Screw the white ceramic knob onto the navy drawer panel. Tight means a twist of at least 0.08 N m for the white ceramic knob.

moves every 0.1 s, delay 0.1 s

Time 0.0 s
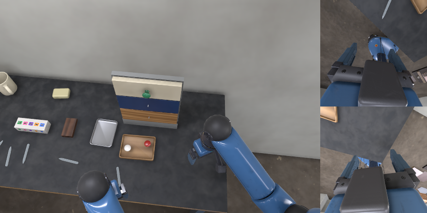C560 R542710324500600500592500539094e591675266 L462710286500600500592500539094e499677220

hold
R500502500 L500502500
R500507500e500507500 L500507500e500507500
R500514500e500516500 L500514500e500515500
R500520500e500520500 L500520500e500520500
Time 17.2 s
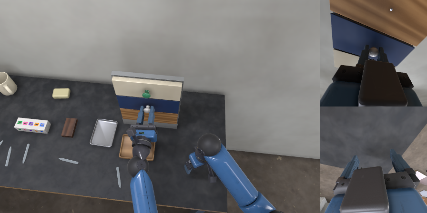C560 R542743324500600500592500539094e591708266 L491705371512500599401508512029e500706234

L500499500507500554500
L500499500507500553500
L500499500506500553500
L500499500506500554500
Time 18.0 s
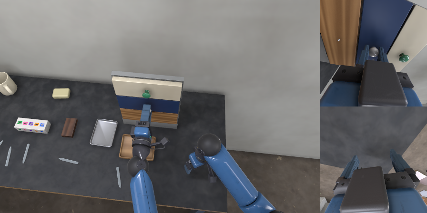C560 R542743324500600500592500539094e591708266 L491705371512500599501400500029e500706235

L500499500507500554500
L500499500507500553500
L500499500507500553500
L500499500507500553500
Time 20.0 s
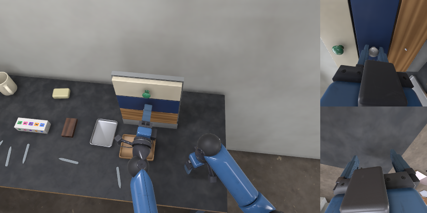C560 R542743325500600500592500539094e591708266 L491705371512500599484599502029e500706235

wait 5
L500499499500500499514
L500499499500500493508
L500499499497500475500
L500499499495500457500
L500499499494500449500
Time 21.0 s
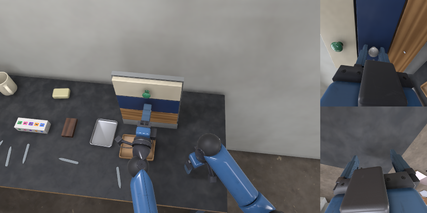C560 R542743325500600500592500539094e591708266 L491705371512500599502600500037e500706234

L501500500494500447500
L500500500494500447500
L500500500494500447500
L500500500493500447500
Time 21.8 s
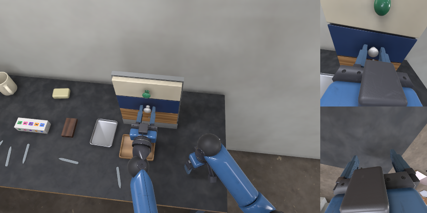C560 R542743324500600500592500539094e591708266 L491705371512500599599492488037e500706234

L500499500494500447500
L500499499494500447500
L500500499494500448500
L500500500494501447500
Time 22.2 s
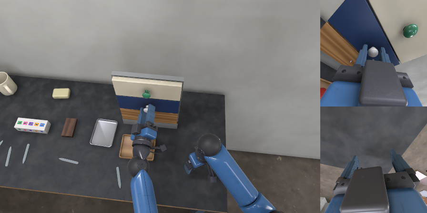C560 R542743324500600500592500539094e591708266 L491705371512500599561421493037e500706234

L500499500494501447500
L500499500493500448500
L500500500493500447500
L501500500494500447500
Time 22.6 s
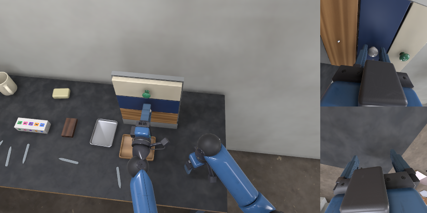C560 R542743324500600500592500539094e591708266 L491705371512500599485401502037e500706234

L500499500494500447500
L500499499494500447500
L500500499494500447500
L500500500494500447500
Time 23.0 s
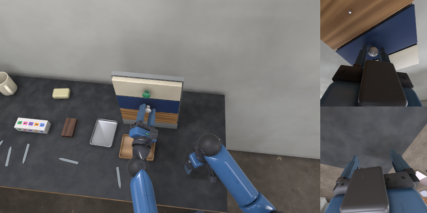C560 R542743324500600500592500539094e591708266 L491705371512500599418444510037e500706234

L500500500493500448500
L500499500493500448500
L500499500494500447500
L500500500494500447500
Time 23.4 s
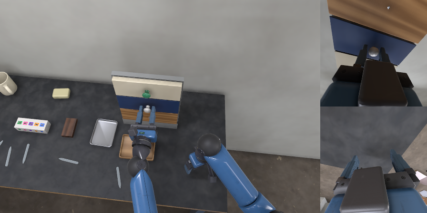C560 R542743324500600500592500539094e591708266 L491705371512500599403522512037e500706234

L500500500494500451489
L500500500496500468500
L500499500499500490500
L500499499502500519500
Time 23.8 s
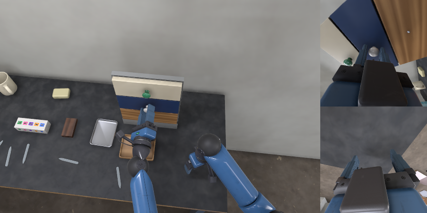C560 R542743324500600500592500539094e591708266 L491705371512500599439579508037e500706235

L501499499505500543500
L501499499507500553500
L501499499507500554500
L500499499506500553496
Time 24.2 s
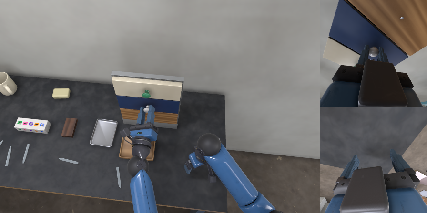C560 R542743325500600500592500539094e591708266 L491705371512500599408537511029e500706234

L500499499506500553500
L500499499507500554500
L500499499507500554500
L500499499507500553500
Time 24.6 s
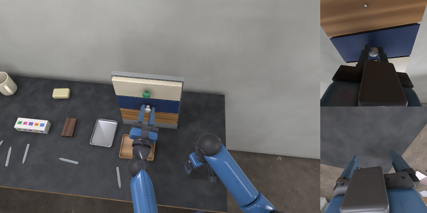C560 R542743325500600500592500539094e591708266 L491705371512500599411456511029e500706234

L500499499507500553500
L500499499507500554500
L500499499507500554500
L500499499507500553500
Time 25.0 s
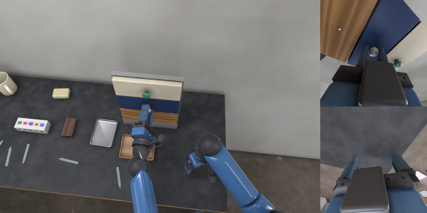C560 R542743325500600500592500539094e591708266 L491705371512500599472404504029e500706234

L500498499507500553500
L500498499507500553500
L500498499507500554500
L500498499507500554500
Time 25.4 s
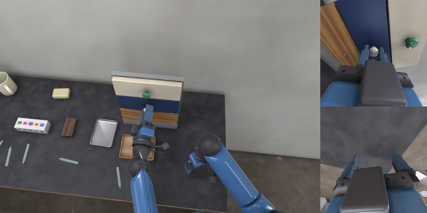C560 R542743325500600500592500539094e591708266 L491705371512501599542409495029e500706234

L500498499507500553500
L500498499507500553500
L500498499507501554500
L500498499507501554500
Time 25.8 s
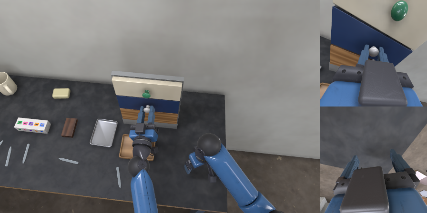C560 R542743325500600500592500539094e591708266 L491705371511501599597480489029e500706234

L500498499507500553500
L500498499507500553500
L501498499507500554500
L501498499507500554500
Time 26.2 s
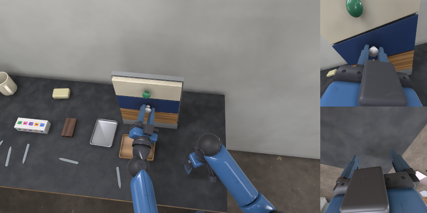C560 R542743325500600500592500539094e591708266 L491705371512500599580559490029e500706234

L501498499506500554500
L501498499507500553500
L501498499506500549500
L501498499504500531500
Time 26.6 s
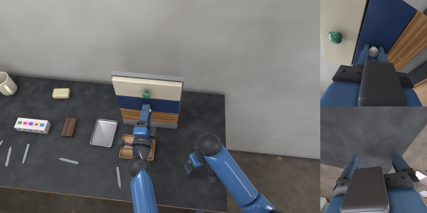C560 R541743325500600500592500539094e591708266 L491705371512500599511599499029e500706234

hold
hold
hold
L501499499500500499514
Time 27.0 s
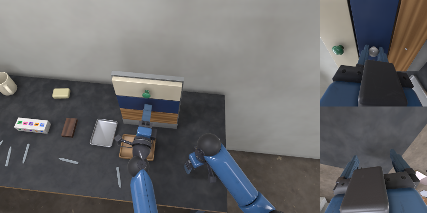C560 R542743325500600500592500539094e591708266 L491705371512500599483599502029e500706234

L501499499500500494508
L501499499498501475500
L501499499495501456500
L500500500494500448500
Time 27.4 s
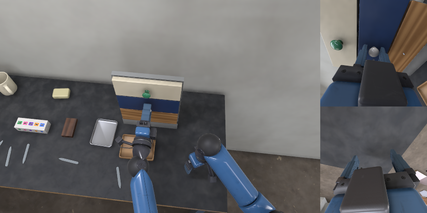C560 R542743324500600500592500539094e591708266 L491705371512500599510599499037e500706235

L500500500494500447500
L500500500493500447500
L500500500493500447500
L500499500494500447500
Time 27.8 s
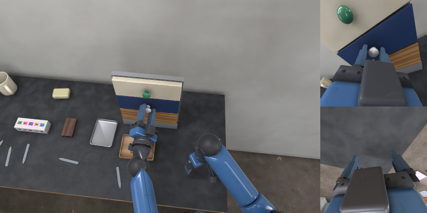C560 R542743324500600500592500539094e591708266 L491705371512500599579560490037e500706235

L500499499494500447500
L500500499494500448500
L500500500494500448500
L500500500494501447500
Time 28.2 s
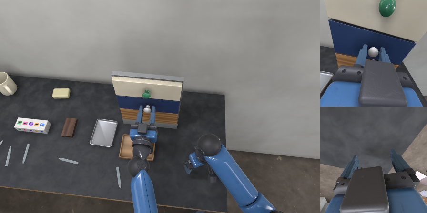C560 R542743324500600500592500539094e591708266 L491705371512500599598483489037e500706234

L500500500494501447500
L500500500493500447500
L500499500493500447500
L500499500494500447500
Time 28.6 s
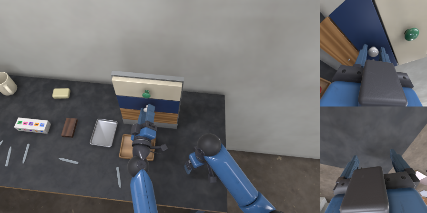C560 R542743324500600500592500539094e591708266 L491705371512500599554416494037e500706235

L500499500494500447500
L500500500494500447500
L500499500494500447500
L500499499494500447500
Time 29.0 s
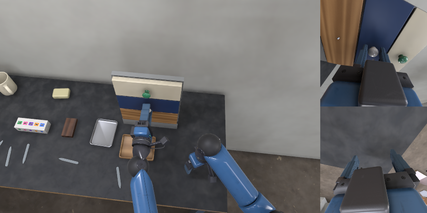C560 R542743324500600500592500539094e591708266 L491705371512500599476403503037e500706235

L501500499494500448500
L501500500494500448500
L500500500494500447500
L500500500493500447500
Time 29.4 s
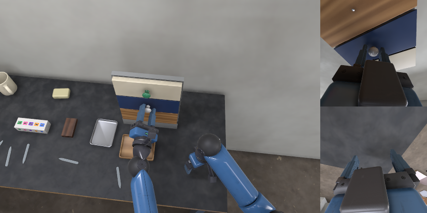C560 R542743324500600500592500539094e591708266 L491705371512500599413451510037e500706235

L500500500493501447500
L500499500494500447500
L500499500494500447500
L500499499494500447500
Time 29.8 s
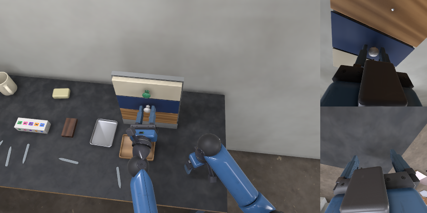C560 R542743324500600500592500539094e591708266 L491705371512500599406531511037e500706235

L500500499494500450490
L500500500496500468500
L500500500499500491500
L500499500502500520500
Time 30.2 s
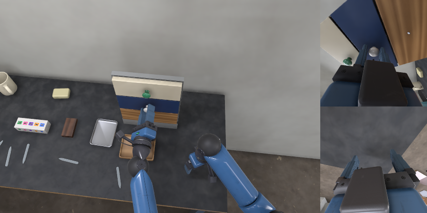C560 R542743324500600500592500539094e591708266 L491705371512500599439579508034e500706235

L501499500505500543500
L500499500506499552496
L500499500507500553500
L500499500507500554500
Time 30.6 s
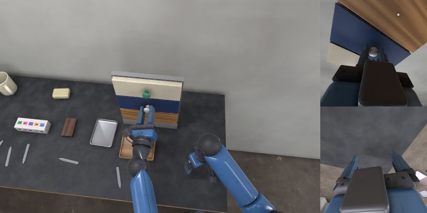C560 R542743324500600500592500539094e591708266 L491705371512500599404527512029e500706235

L500499500507500554500
L500499500506500553500
L500499500506500553500
L500499500507500554500
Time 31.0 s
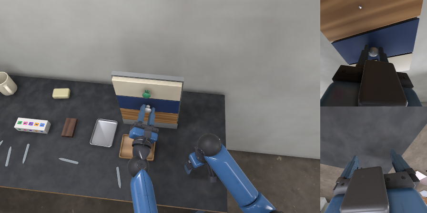C560 R542743324500600500592500539094e591708266 L491705371512500599416447510029e500706235

L500499500507500554500
L500499500507500553500
L500499500507500553500
L500499500507500554500
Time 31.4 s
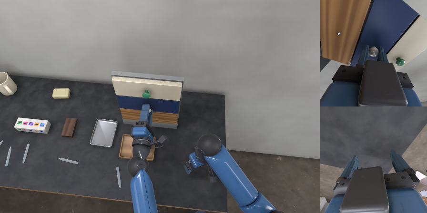C560 R542743324500600500592500539094e591708266 L491705371512500599482402502029e500706235

L500498500507500554500
L500498500507500553500
L500498500507500553500
L500498500507500553500
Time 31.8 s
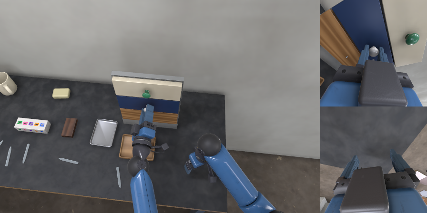C560 R542743324500600500592500539094e591708266 L491705371512501599560421493029e500706235

L500498500507500553500
L500498500507500554500
L500498499507501554500
L500498499507501553500
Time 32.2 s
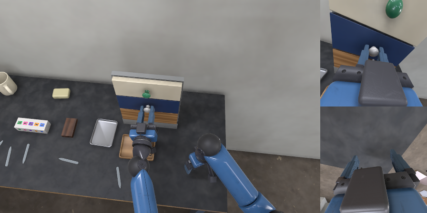C560 R542743325500600500592500539094e591708266 L491705371512500599599492489029e500706235

L500498499507500553500
L500498499507500554500
L501498499507500554500
L501498499507500554500
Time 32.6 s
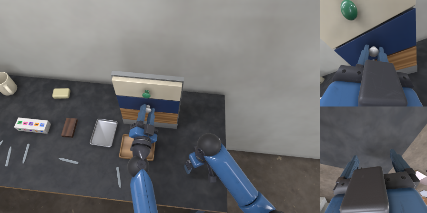C560 R542743325500600500592500539094e591708266 L491705371512500599573568491029e500706235

L501498499507500553500
L500498499507500553500
L500498499506500550500
L501498499504500531500
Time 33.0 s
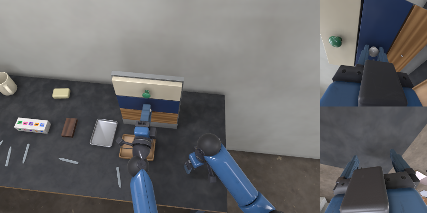C560 R542743325500600500592500539094e591708266 L491705371512500599500600500029e500706235

hold
L501499499501500502500
hold
hold
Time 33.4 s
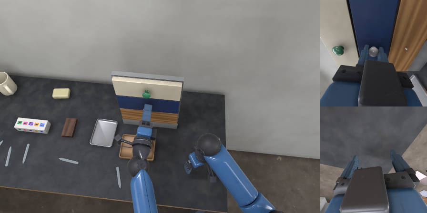C560 R542743325500600500592500539094e591708266 L491705371512500599482598502029e500706235

L501499500500500498515
L501499500500500493508
L501499500498500475500
L500499500495501456500
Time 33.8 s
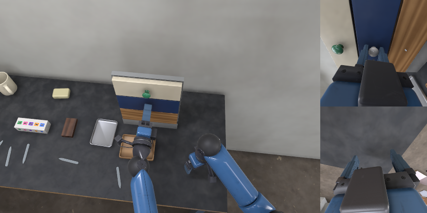C560 R542743324500600500592500539094e591708266 L491705371512500599492600501039e500706235

L500500499494501448500
L500500500494500447500
L500500500493500447500
L500499500493500447500
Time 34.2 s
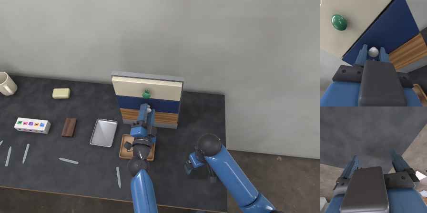C560 R542743324500600500592500539094e591708266 L491705372512499599565576493037e500706235

L500499499494500447500
L500500499494500447500
L500500500493500447500
L500500500494500447500
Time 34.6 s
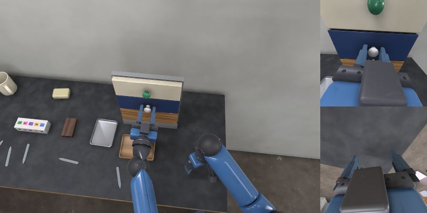C560 R542743324500600500592500539094e591708266 L491705371512500599599503488037e500706235

L500499500494500447500
L500500500494501447500
L500499500494500447500
L500500500493500447500
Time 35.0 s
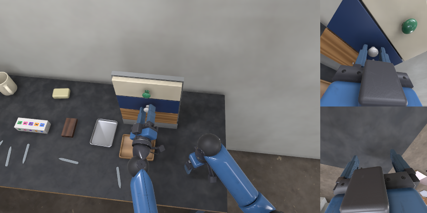C560 R542743324500600500592500539094e591708266 L491705371512500599570429491037e500706235

L500500500494500447500
L500499500494500447500
L501499499494501447500
L500499499494500447500
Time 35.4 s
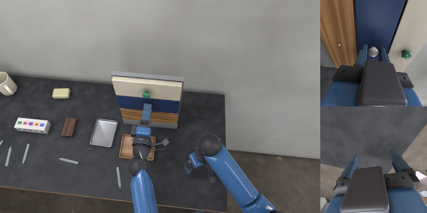C560 R542743324500600500592500539094e591708266 L491705371512500599496400500037e500706235

L500500500493500447500
L500500500494500447500
L500500500494500447500
L500500500494500447500
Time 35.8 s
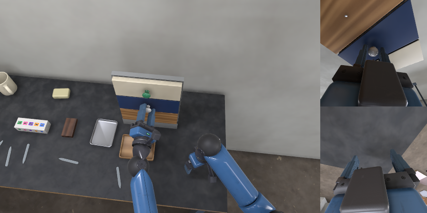C560 R542743324500600500592500539094e591708266 L491705371512500599424435509037e500706235

L500499500494500447500
L500499500494500447500
L500499500493500447500
L500500500493500447500
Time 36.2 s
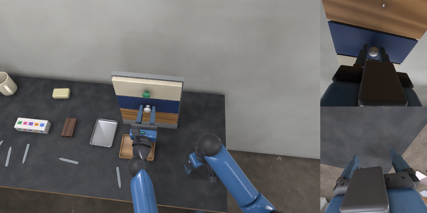C560 R542743324500600500592500539094e591708266 L491705371512500599401512512037e500706235

L500500499494500447500
L500500499495500450490
L500499500496500468500
L500500500499500491500
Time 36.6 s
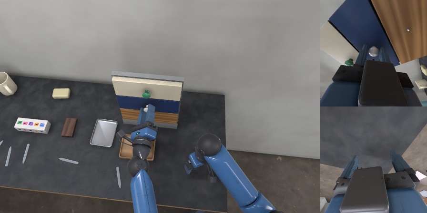C560 R542743324500600500592500539094e591708266 L491705371512500599437577508037e500706235

L500500500502500520500
L501499500505500543496
L501499500506500552500
L501499500507500554500
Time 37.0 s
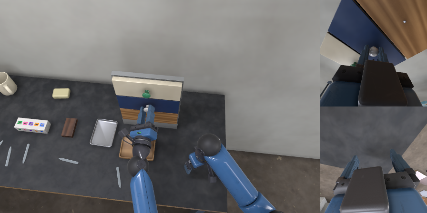C560 R542743324500600500592500539094e591708266 L491705371512500599418556510029e500706235

L500499500507500554500
L500499500506500553500
L500499500506500553500
L500499500507500554500
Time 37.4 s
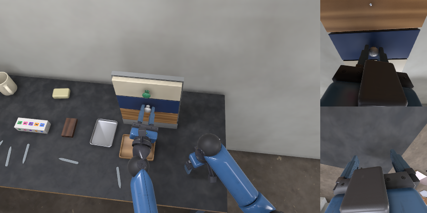C560 R542743324500600500592500539094e591708266 L491705371512500599406467511029e500706235

L500499500507500554500
L500499500506500553500
L500499500506500554500
L500499500507500554500
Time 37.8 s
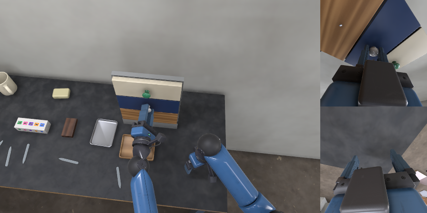C560 R542743324500600500592500539094e591708266 L491705371512500599462408505029e500706235

L500499500507500553500
L500499500507500553500
L500498500507500554500
L500498500507500554500
